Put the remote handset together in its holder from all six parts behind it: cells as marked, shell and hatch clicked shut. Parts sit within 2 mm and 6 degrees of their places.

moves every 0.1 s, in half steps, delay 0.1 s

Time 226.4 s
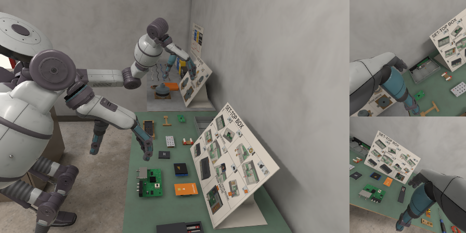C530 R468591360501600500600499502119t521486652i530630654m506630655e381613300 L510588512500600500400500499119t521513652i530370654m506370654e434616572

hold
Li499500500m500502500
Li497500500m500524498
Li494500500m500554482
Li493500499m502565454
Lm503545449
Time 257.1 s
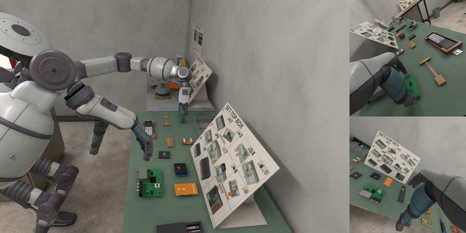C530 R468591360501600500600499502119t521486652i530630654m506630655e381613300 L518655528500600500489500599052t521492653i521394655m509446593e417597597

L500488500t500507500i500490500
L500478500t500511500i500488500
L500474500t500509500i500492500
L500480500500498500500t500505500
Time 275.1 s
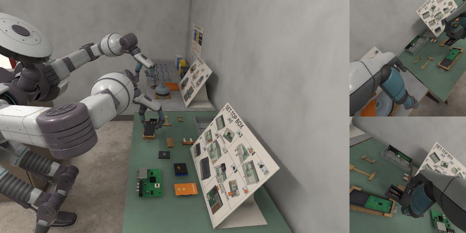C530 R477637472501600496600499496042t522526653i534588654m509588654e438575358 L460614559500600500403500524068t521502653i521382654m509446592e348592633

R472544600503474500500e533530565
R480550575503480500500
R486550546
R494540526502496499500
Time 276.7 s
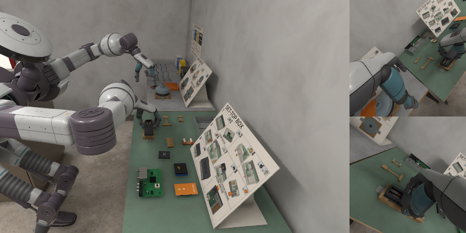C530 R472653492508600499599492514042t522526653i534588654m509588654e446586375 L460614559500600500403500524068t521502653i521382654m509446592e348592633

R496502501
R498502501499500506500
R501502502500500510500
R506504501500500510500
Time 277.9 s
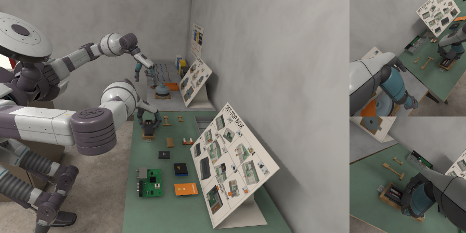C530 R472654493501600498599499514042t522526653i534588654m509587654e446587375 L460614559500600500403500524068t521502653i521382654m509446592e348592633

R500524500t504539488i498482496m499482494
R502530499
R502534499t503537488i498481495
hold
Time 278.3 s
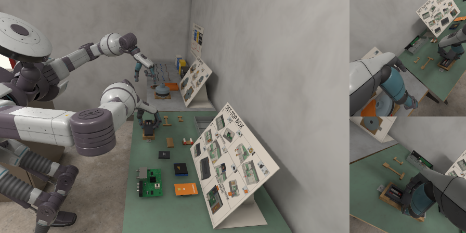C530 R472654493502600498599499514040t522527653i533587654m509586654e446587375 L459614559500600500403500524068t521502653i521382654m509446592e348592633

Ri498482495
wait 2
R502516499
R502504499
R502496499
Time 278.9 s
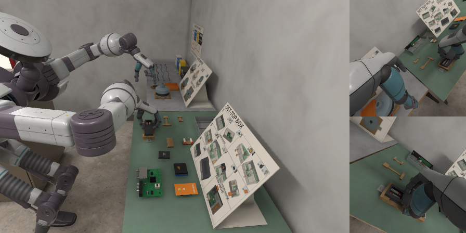C530 R472655493502600498599498514040t521526653i533586654m509586653e446588375 L459614559500600500403500524068t521502653i521382654m509446592e348592633

R500492500
R500492500
hold
hold
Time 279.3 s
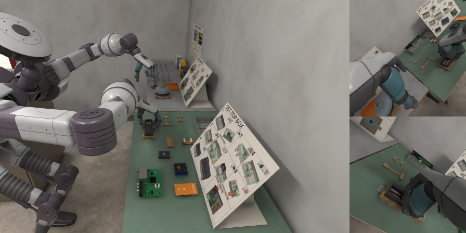C530 R472653493501600498599499514040t521526653i533586654m509586654e446587375 L460614559500600500403500524068t521502653i521382654m509446592e348592633

R500498500
hold
hold
R500502500
R500506500
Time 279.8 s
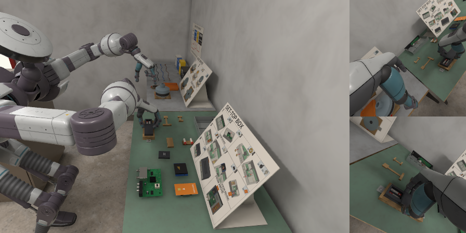C530 R472653493501600498599499514040t521526653i533586654m509586654e446587375 L460614559500600500403500524068t521502653i521382654m509446592e348592633

R500512500t503529493i499486497m500487496
R500510500t501510498i500495499m500495498
Rt500499500i499500500m499500500
Ri500501500m500501500
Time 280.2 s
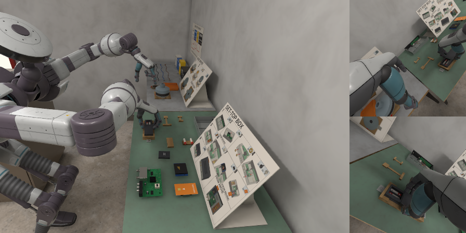C530 R472654493501600498599499514041t522525653i534587654m509587654e446587375 L460614559500600500403500524068t521502653i521382654m509446592e348592633

Ri500501500m500501500
Rt500501500i500501500m500501500
Rt500498500i500503500m500503500
Rt500496500i500506500m500506500
Rt500497500
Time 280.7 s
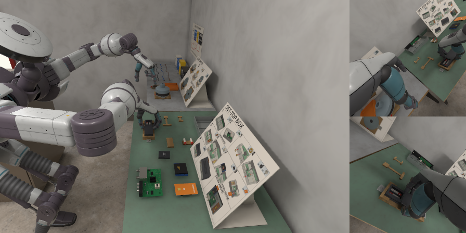C530 R472655493501600498599499514045t521523653i533589654m509589654e446588375 L460614559500600500403500524068t521502653i521382654m509446592e348592633

Rt500499500i500502500
R500498500t500501500
R500486500
R500470500t500499500i500502500m500502500
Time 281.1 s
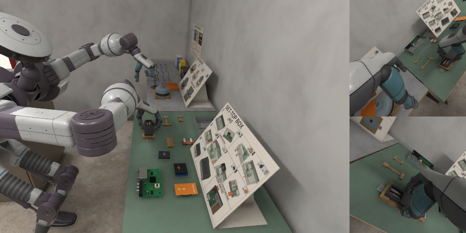C530 R472655493501600498599499514053t521521653i533594654m509594654e446588375 L460614559500600500403500524068t521502653i521382654m509446592e348592633

R500462500t500496500i500505500m500504500
R500464500
R500478500t500498500
hold
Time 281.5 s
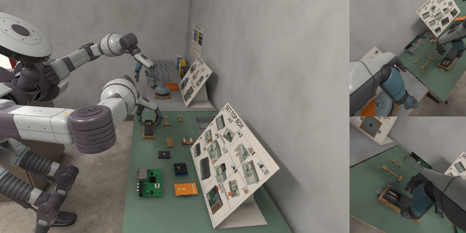C530 R472649493501600498599499514058t521519653i534597654m509597654e446584375 L460614559500600500403500524068t521502653i521382654m509446592e348592633

hold
hold
Rt500499500i500502500m500499500
Rt500492502i497509502m499488496
Rt500481501i494520501m498466475
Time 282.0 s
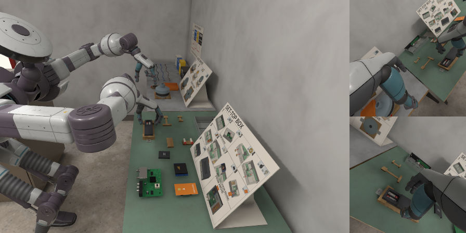C530 R472647493501600498599499514060t521518653i534599654m509598654e446584375 L460614559500600500403500524068t521502653i521382654m509446592e348592633

Rt501474499i492522499m499460452
Rt501478497i493520496m501476454
Ri494511497m501491472
Rm501499487
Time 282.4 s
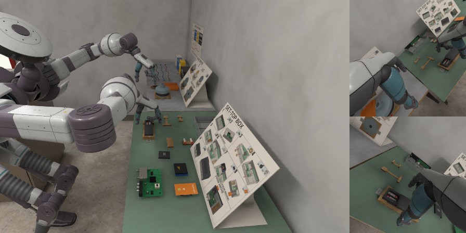C530 R472647493501600498599499514075t522495654i526621655m507558615e446584375 L460614559500600500403500524068t521502653i521382654m509446592e348592633

Rm501499493
Rm500500495
Rt500504501i500495501
R513492494500506500500t500510502i500489502
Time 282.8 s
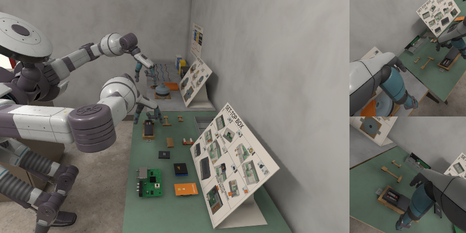C530 R472647493501600498599499514085t522487652i522629653m509555594e446584375 L460614559500600500403500524068t521502653i521382654m509446592e348592633

R529478485500516500500t500512501i500487501
R549474473500536500500t499512501i499488501
R565480464500558497500t499511500i499489500e504480524
R573490461500572497500t500511500i500490500
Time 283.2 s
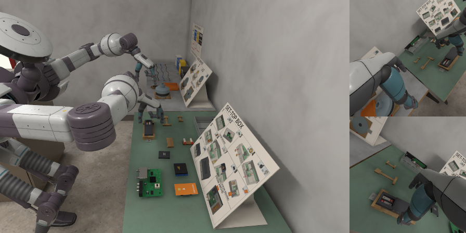C530 R477644490501600498600499502065t522500653i521614654m508555593e446582375 L460614559500600500403500524068t521502653i521382654m509446592e348592633

R572494464499578498500t500511500i500490500e511482551
R566498466499580498500t500511500i500490500e506448564 Le502500499
R563498468499580498500t500510500i500495500e497410576
R564496465498580497500t500502500i500495500e496422574
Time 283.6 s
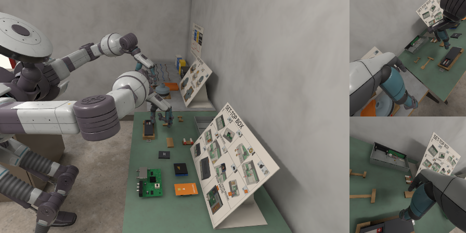C530 R491643482500600499588500452045t521513654i521601655m508555593e447577384 L460614559500600500403500524068t521502653i521382654m509446592e348592633

R565498464499580498500t500502500e504474565
R568504462499580498500t500500499e507494566
R575510460500578500500t500510499i501490499m500500498e507500566
R575512460499566498500t500501500i500499500m500500501e505496563
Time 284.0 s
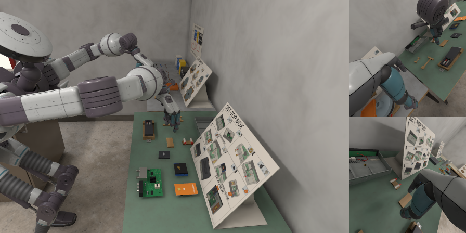C530 R504643476499600500549500413038t521518653i521597655m508555593e447569397 L460614559500600500403500524068t521502653i521382654m509446592e348592633

R570516461499548498500t500500501i500502500m500500501e504500551
R556520468499528498500t500497500e503508532
R539524480t500499500e504516517
R522518490
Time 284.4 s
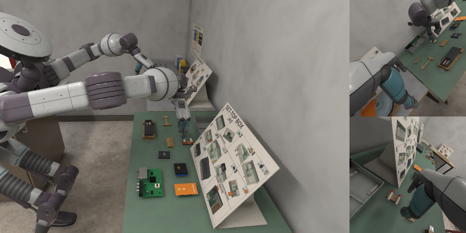C530 R518646468499600500514500401035t522520653i522596654m508555593e448569407 L460614559500600500403500524068t521502653i521382654m509446592e348592633

hold
hold
hold
hold
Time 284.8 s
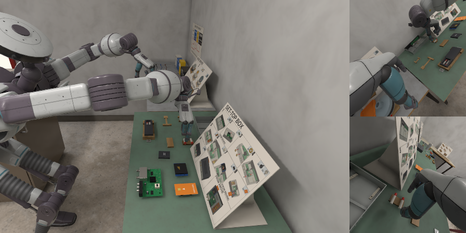C530 R521648467499600500513500401036t521519653i522596654m508555593e448571408 L460614559500600500403500524068t521502653i521382654m509446592e348592633

R503518498
R506534498
R506546498
R503542500
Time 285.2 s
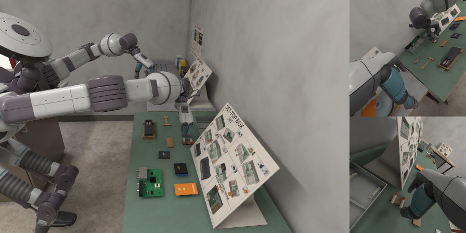C530 R522651467500600500513500401036t521519653i522596654m508555593e449573408 L460614559500600500403500524068t521502653i521382654m509446592e348592633

R500534500
R497524500
R500512500
hold
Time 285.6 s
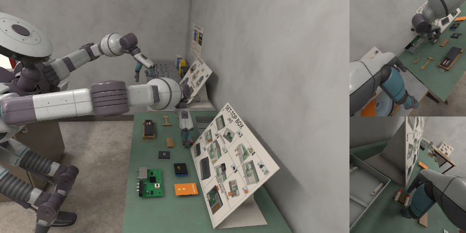C530 R522659467500600500513500401036t521519653i522596654m508555593e450576409 L460614559500600500403500524068t521502653i521382654m509446592e348592633

hold
hold
R501500502t500504500i500497500
R501494502t500505500i500495500
Rt500505500
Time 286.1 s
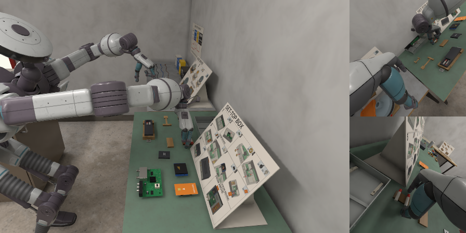C530 R522659467500600500513500401035t521520653i522596654m508555593e450577408 L460614559500600500403500524068t521502653i521382654m509446592e348592633

Rt500504500i500496500
Rt500504500i500496500
Rt500504500i500496500
Rt500504500i500496500
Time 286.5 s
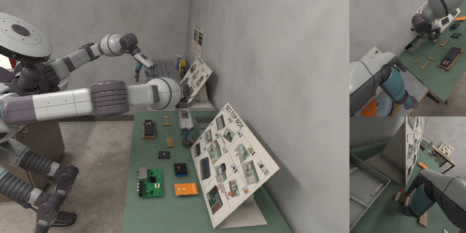C530 R522658467500600500513500401028t521525653i522591654m508554593e450576409 L460614559500600500403500524068t521502653i521382654m509446592e348592633

Rt500501500i500499500
Rt500503499i500497499m500500498
Rm500499496
Rt500504500i500496500
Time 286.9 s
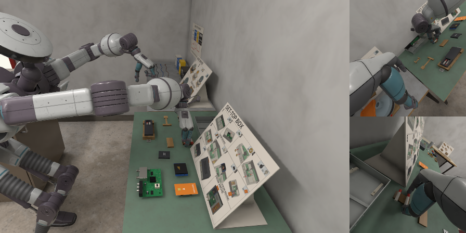C530 R522658467500600500513500401025t521527653i522589655m508554592e450576409 L460614559500600500403500524068t521502653i521382654m509446592e348592633

Rt500504500m500500496
R500496500
R500492500m500501497
R500486500
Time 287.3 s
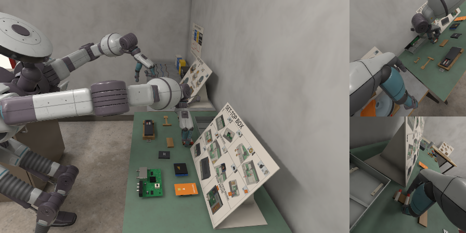C530 R522658467500600500513500401024t521527654i522589655m508554587e450576409 L460614559500600500403500524068t521502653i521382654m509446592e348592633

R500482500
R500480500
R500482500
R500488500
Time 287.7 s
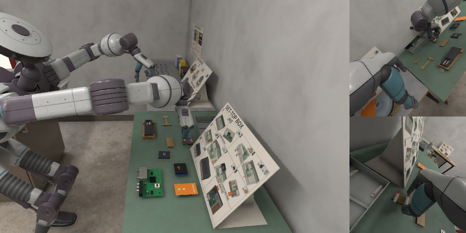C530 R522654467500600500513500401024t521527654i522589655m508555585e449574409 L460614559500600500403500524068t521502653i521382654m509446592e348592633

hold
hold
hold
R495482503500508500500
R489462508500518500500
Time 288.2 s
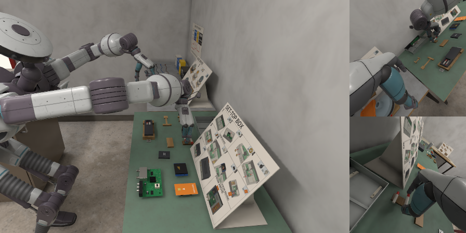C530 R522653467500600500513500401024t521527654i522589655m508555585e449574408 L460614559500600500403500524068t521502653i521382654m509446592e348592633

R477452519499538498500e496484532
R463458528499556498500e492476552
R457470533498570501500
R455480534498574501500e496500554
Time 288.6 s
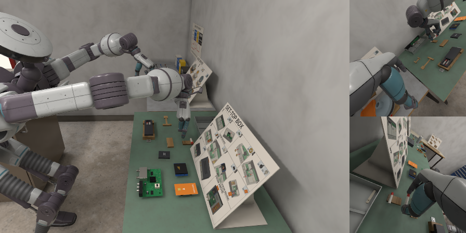C530 R518645470501600500489500401024t521527654i522589655m508555585e448570414 L460614559500600500403500524068t521502653i521382654m509446592e348592633

R459488531498576501500e493490556
R459490529498576501500e489484544
R461492528500576500500e494492526
R461498528501576502500e502512503
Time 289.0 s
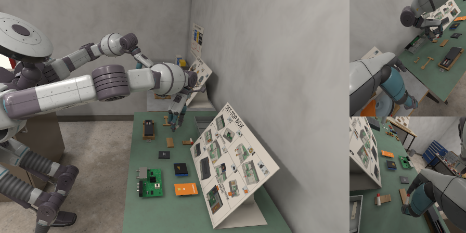C530 R509641476501600499441500419024t521527654i522589655m508555585e447568424 L460614559500600500403500524068t521502653i521382654m509446592e348592633

R464498525501576502500e509528479
R463502524501576502500e514532464
R464502522501576502500e509516457
R463500524501576502500
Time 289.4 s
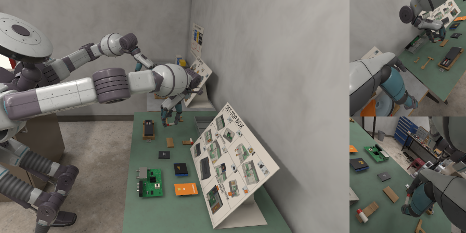C530 R501641482501600498408500460024t521527654i522589655m508555585e448571421 L460614559500600500403500524068t521502653i521382654m509446592e348593633

R464500525501576502500
R464500525502576499500
R464500525502576499500
R463500524502576499500
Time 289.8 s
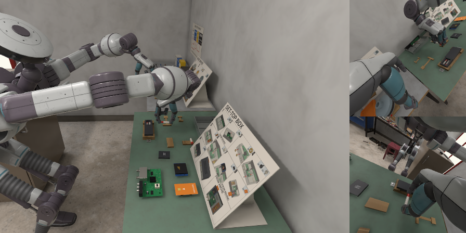C530 R494641487501600497401501511024t521527654i522589655m508555585e448570411 L460614559500600500403500524068t521502653i521382654m509446592e348593633

R461502525503576500500e484470418
R460504526504578499500e479458422
R459502529503578498500e474454425
R456504528503576498500e471450435
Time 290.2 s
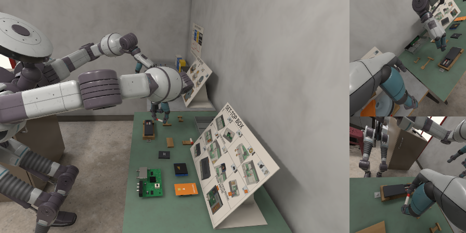C530 R486641492500600496420503560024t521527654i522589655m508555585e445563396 L460614559500600500403500524068t521502653i521382654m509446592e348592633

R453504530503574498500e468446444
R451508532502572496500e470454450
R451512532502566496500e476470456
R457514530503554498500e484480470
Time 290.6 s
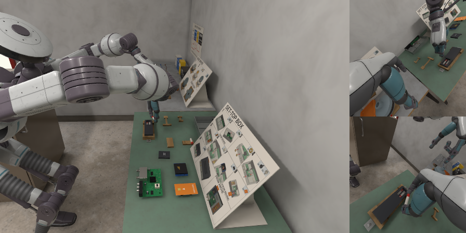C530 R478642497500600495455504589024t521527654i522589655m508555585e440552386 L460614559500600500403500524068t521502653i521382654m509446592e348592633

R464518525503534498500e492492486
R472520520503516498500
R484516511
hold
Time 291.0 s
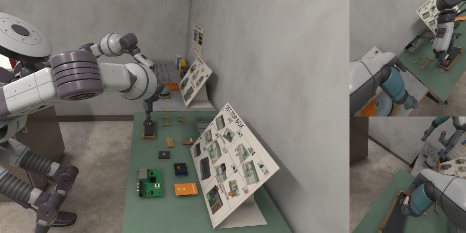C530 R469646503500600496486504599024t521527654i522589655m508555585e438549384 L460614559500600500403500524068t521502653i521382654m509446592e348592633

hold
hold
R500500500
R498504501
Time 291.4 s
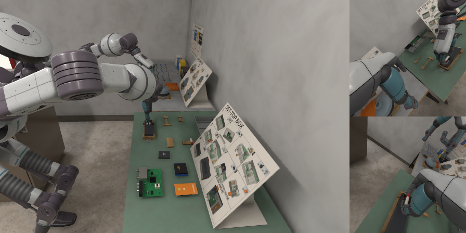C530 R469646504500600497487503599024t521527654i522589655m508555585e438549383 L460614559500600500403500524068t521502653i521382654m509446592e348592633

R497512502501502502500
R497518502501504502500
R498520501
R500514500
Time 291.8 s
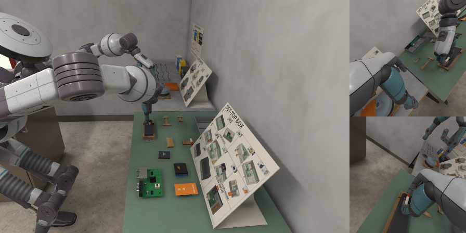C530 R468649504499600497488503599024t521527654i522589655m508555585e438550384 L460614559500600500403500524068t521502653i521382654m509446592e348592633

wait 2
Rt500502499i500497499
Rt500501500i500499500
Rt500499500i500501500
hold
Rt500499500i500501500
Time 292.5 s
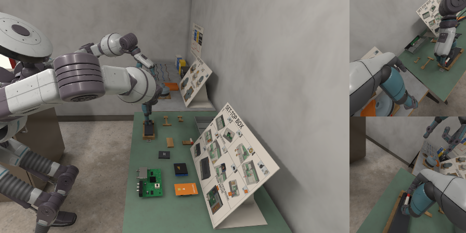C530 R468650504499600497488503599025t521527653i522590655m508555585e438551384 L460614559500600500403500524068t521502653i521382654m509446592e348592633

Rt500498500i500501500
Rt500496500i499503500
Rt500494500i499504500
Rt500496500
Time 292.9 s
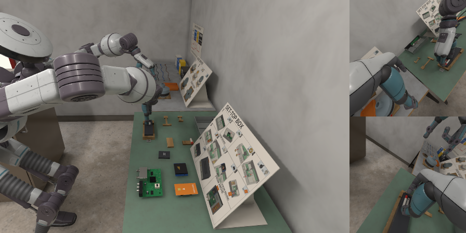C530 R468650504499600497488503599028t521525653i522591655m508555585e438551384 L460614559500600500403500524068t521502653i521382654m509446592e348592633

Rt500499500i500501500m500500501
R500498500m500500504
R500484500t500501500i500499500m500500505
R500470500t500499500i500501500m500500505
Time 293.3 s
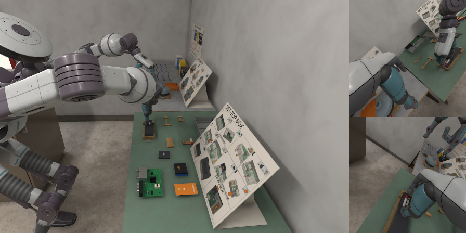C530 R468650504499600497488503599033t521522653i521594655m508555588e438551384 L460614559500600500403500524068t521502653i521382654m509446592e348592633

R500462500t500498500i500502500
R500466500m500500502
R500480500
R500492500m500500501
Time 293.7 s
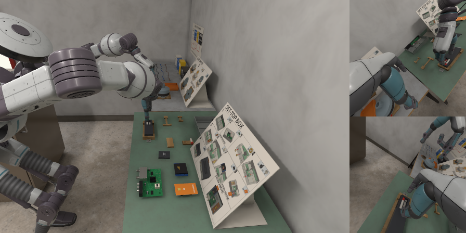C530 R468643504500600497488503599035t521520653i521596655m508554592e437548383 L460614559500600500403500524068t521502653i521382654m509446592e348592633

hold
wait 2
R521494488500500497500
R547490472501500494500
R577490453502500489500
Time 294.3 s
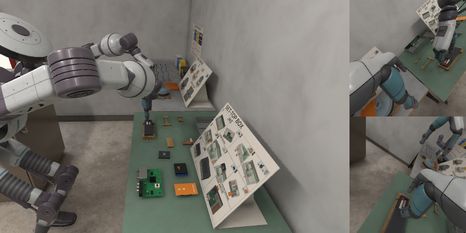C530 R468643504500600497488503599035t521520653i521596655m508554593e437547382 L460614559500600500403500524068t521502653i521382654m509446592e348592633

R594494442503500481500
R606498435504500475500
R608500434504498471500
R609502433503498469500
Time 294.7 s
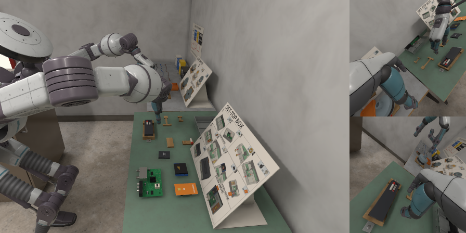C530 R488641493512599500488502599035t521520653i521596655m508554593e436551375 L460614559500600500403500524068t521502653i521382654m509446592e348592633

R609502433504500468500
R607508433504500471500
R605512434503500473500
R595520443502500479500
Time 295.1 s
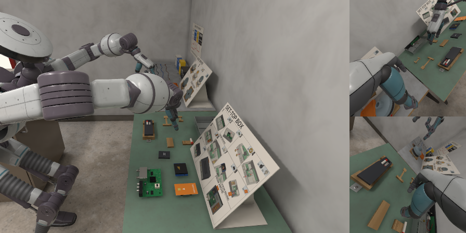C530 R511641480532595503488501599035t521520653i521596655m508554593e436558367 L460614559500600500403500524068t521502653i521382654m509446592e348592633

R580526454501500484500
R554530469
R533528481
R514518492
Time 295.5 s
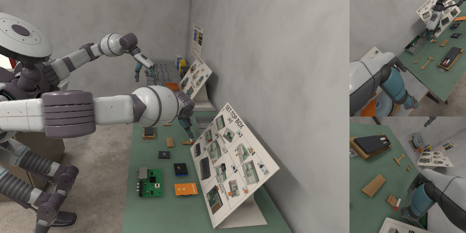C530 R528646470541591504488501599035t521520653i521596655m508554593e438567363 L460614559500600500403500524068t521502653i521382654m509446592e348592633

hold
R500498500
hold
hold
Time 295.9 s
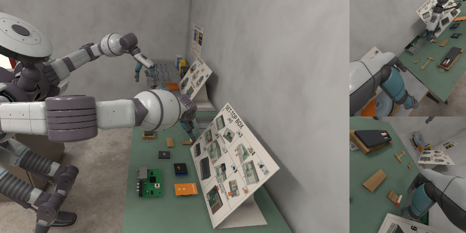C530 R530648469542591504488501599035t521520653i521596655m508554593e439569363 L460614559500600500403500524068t521502653i521382654m509446592e348592633

R500520503
R501536504
R502542506
R502530506
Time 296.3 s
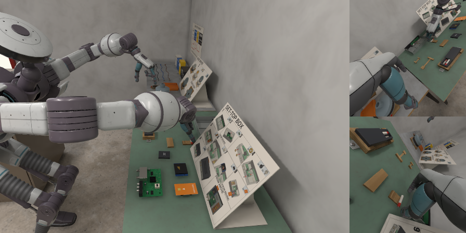C530 R530652469542591504488501599035t521520653i521596655m508554593e439571364 L460614559500600500403500524068t521502653i521382654m509446592e348592633

R500518503
hold
hold
hold
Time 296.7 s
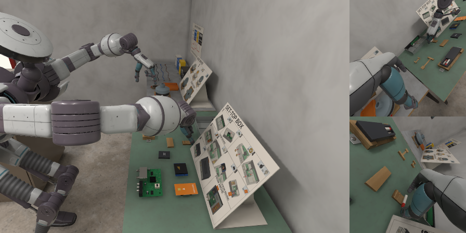C530 R530656470542591504488501599035t521520653i521596655m508554593e440573365 L460614559500600500403500524068t521502653i521382654m509446592e348592633

hold
R500506500503500500500
R500510500504500499500
R499512498504500499500
R498508501
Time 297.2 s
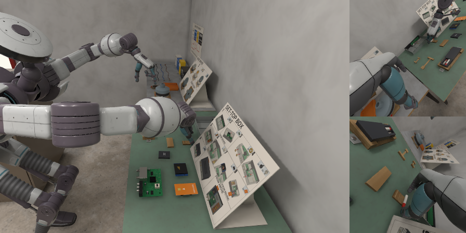C530 R530656470542591505488500599035t521520653i521596655m508554593e440574364 L460614559500600500403500524068t521502653i521382654m509446592e348592633

R498506501
hold
hold
hold
